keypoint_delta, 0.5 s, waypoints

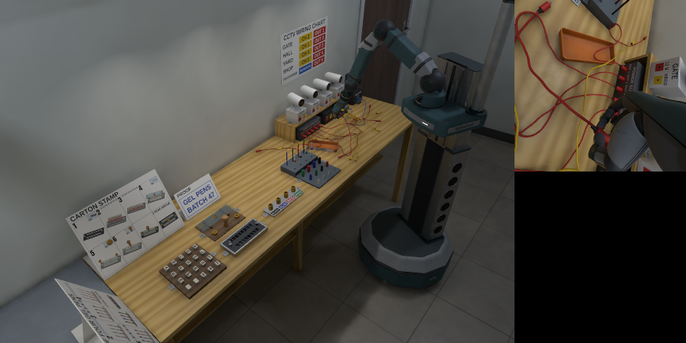R 444 1120 2051, 34 83 44, -89 43 -14, 0, tips 17 36 105, 20 57 108, 6 45 63. Base. Camera 1243, -4 59 81, 100 6 0

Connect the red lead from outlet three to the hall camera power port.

R417494500469484542479490527t502513493i501485490m500499501 B500500500
